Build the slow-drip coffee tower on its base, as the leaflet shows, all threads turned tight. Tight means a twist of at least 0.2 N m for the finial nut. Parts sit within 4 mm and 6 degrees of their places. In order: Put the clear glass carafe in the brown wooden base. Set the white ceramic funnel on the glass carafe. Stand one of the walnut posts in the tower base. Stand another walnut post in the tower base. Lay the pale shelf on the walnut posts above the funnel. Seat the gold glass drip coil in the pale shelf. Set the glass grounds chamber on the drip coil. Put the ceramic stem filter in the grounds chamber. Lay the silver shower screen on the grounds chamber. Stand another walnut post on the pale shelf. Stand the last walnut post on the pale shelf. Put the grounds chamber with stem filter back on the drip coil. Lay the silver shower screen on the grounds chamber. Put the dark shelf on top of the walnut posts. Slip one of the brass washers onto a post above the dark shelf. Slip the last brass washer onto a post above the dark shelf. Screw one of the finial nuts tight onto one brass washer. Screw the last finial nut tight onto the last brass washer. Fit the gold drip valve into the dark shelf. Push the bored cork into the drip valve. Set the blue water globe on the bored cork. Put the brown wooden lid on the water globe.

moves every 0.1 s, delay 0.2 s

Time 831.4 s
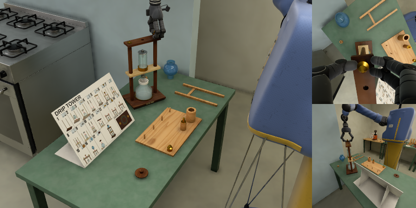C534 R505683686500600500546500411028t500474659i515525660m485524660e608563696

R500498498500450500500e496489493
R501498499499451500500
R501498499500451500500e495488492
R501498499500451500500
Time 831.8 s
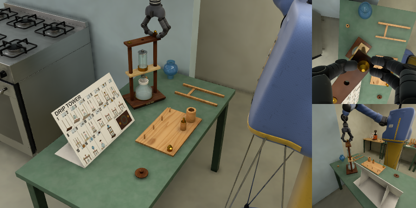C534 R505683686500600501590500457028t500474659i515525660m485524660e607558693

R501498498500451500500
R500498498500450500500e494488490
R500498498499448500500
R501498498499449500500
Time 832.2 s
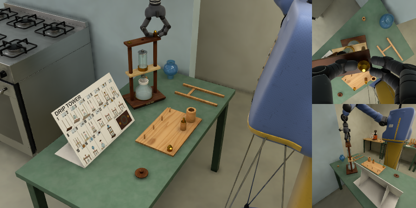C534 R505683686500600500593499536028t500475658i515525660m485524660e606552689

R501498499500452500500
R501498499500453500500e496498496
R500498499500453500500e498503501
R500498499500457500500e499504502
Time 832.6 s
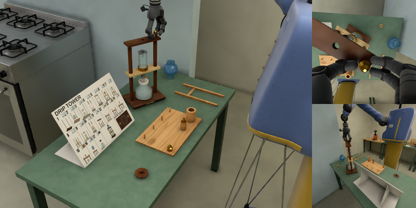C534 R505683686501600500544499590027t500475658i515525660m485524660e604546684

R501498499500474500500
R501499498
R500498498500499500500
hold
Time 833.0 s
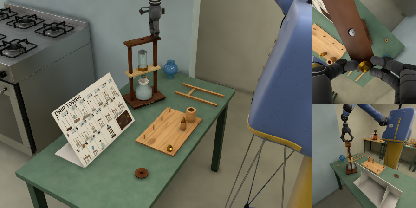C534 R505683686500600501488499599027t500475658i515525660m485524660e604546684

hold
R501499499t500504500i500495500m500495500e500507505
Rt500503500i500496500m500496500e502511508
R502499500i500499499m500498499e502512509
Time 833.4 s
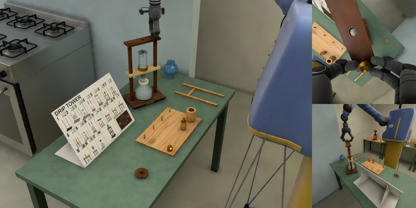C534 R504683686500600500487500599027t500475658i515525660m485524660e604546684

Rt500501501i500498501m500497500e502513509
Rt500498500i500496500m500495500e501513508
R500498499500504500500
R501498499500521500500i500495500m500495500
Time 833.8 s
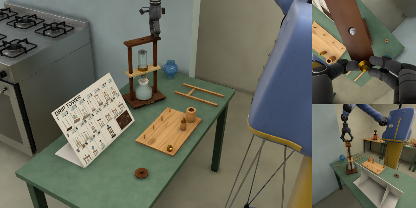C534 R505683686500600500487500599022t500477658i515522659m485521660e605549687

R501498498500539500500t500501500i500499500m500499500
R501499498500548500500t500505499i500498499m500498499
R501499499501550500500t500508497i500496497m500497497
R501499499501549500500t500509496i500495497m500495497
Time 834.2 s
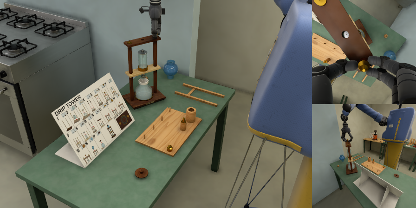C534 R505683686500600500516500599019t500475658i515518660m485515660e607553690

R501499498500549500500t500508496m500496498
R501498499500550500500t500509497i500494498m500496499e500516508
R501498499500550500500
R501498499501550500500t500509496e500513506
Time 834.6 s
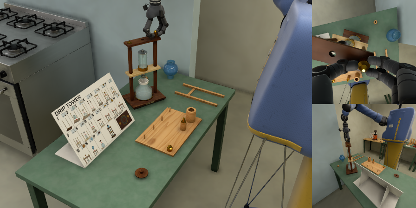C534 R505683686500600500578500563016t500477658i515518659m485515659e608560694

R501499500501550500500m500495498
R502499500501549500500
R502499500500549501500e502513506
R502499500500550501500
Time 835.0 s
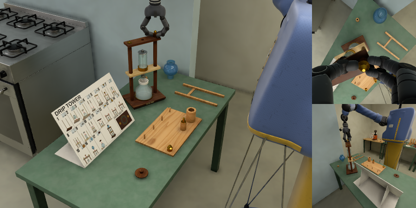C534 R505683686501600500600499493016t500478659i515517660m485514659e608565697

R502499500501550500500
R502499500501549500500
R502499499501550500500e500512505
R503499499501550500500
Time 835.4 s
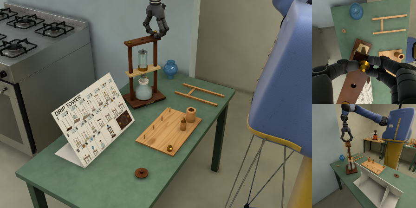C534 R504683686500600500570500428016t500478659i515517660m485515660e609570699

R503499499501549500500e500511504
R503499499501550500500
R503498498501550500500e501511504
R502499498501549500500
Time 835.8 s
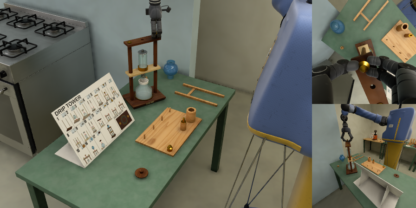C534 R504683686500600500504500400015t500478659i515516660m485515660e609574701

R502499498501549500500e499510503
R502498498501550500500
R502499497501550500500e498509502
R502499497500548500500
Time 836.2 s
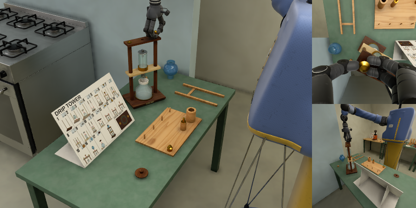C534 R505683687500600500436500423015t500478659i515516660m485516660e610578702

R501499497500546500500e497498498
R501499498501546499500e497494497
R501498497501548499500
R501498497501549500500e498508502
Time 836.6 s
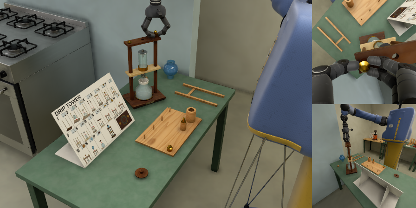C534 R505683687500600500401500485015t500479658i515517660m485516660e611580703

R501498498500549500500m500492496
R501498498500546500500e497508501
R501498498500529499500
hold
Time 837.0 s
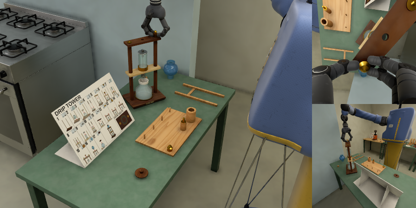C534 R505683687500600500416500554015t500479658i515517660m485517661e611581703

R501498498500501500500
R501498498500500500500
hold
Rt500505497i500496498m500494497
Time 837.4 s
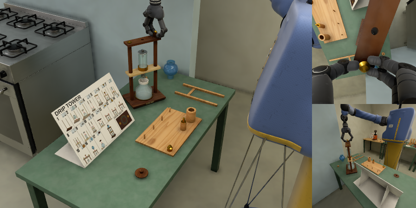C534 R505683686500600500432500573015t500479658i515517660m485516660e610582704

Rt500502499i500499499m500498499e498498499
R501499498500496500500t500499500i500501500m500501500e498495498
R501499498500479500500t500498500i500502500m500502500e497493497
R501499498500461500500t500496500i500503500m500504500
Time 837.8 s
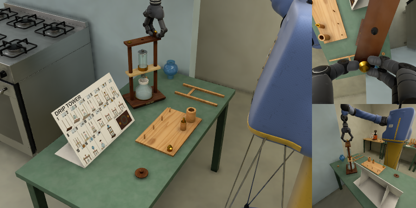C534 R505683686500600500432500573016t500479659i515517660m485517661e610581703

R500498498499452500500t500495500i500504500m500505500e497494497
R500498499499451500500i500505500m500508500
R500498499500451500500t500499500e498493497
R500498498500450500500m500503500
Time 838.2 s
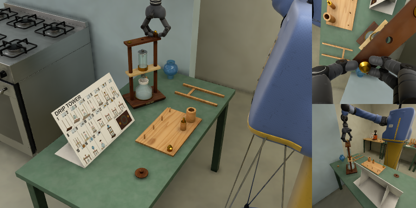C534 R505683686500600500406500534023t500475659i515520660m485520661e610578702

R500498498500450500500e496492496
R501498498500451500500
R501498498500451500500e498492496
R501499499500451500500
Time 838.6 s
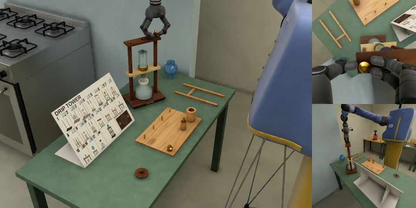C534 R505683686500600500411500454028t500474659i515524660m485525661e610574701

R500498499500450500500e497492496
R500498498500451500500
R501498498500451500500e497490495
R501499498500451500500
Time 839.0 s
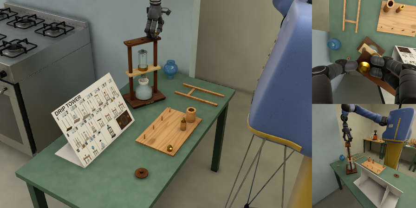C534 R505683687500600500465500406028t500474659i515524660m485525661e609570699

R500497499500450500500
R500498498500451500500e497490494
R501498499500451500500
R501498498500451500500
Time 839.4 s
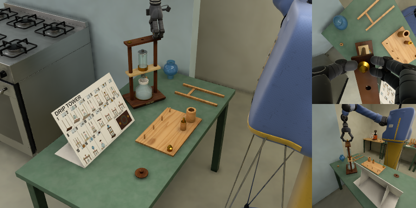C534 R505683686500600500537500407028t500474659i515524660m485525661e609565697

R501498498499451500500e496490494
R500498499499450500500
R500498499500450500500
R501499498500451500500e495489492
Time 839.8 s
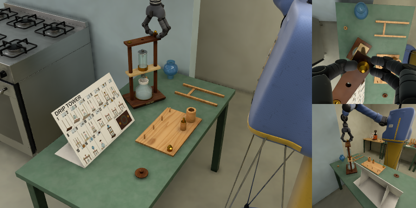C534 R505683686500600500585500447028t500474659i515524660m485525661e608560694

R501498498500451500500
R501497499500451500500e495488491
R500498499500450501500
R500498498499449501500e494487489
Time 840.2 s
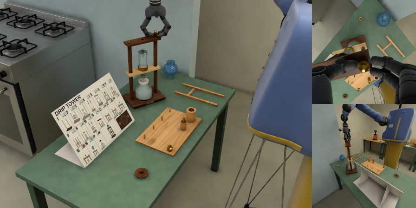C534 R505683686501600500598499518028t500474659i515524660m485525661e606554690

R501499498499450500500
R501497499500451500500e494492492
R501498498500453500500e496499498
R501498499500453500500e498503501
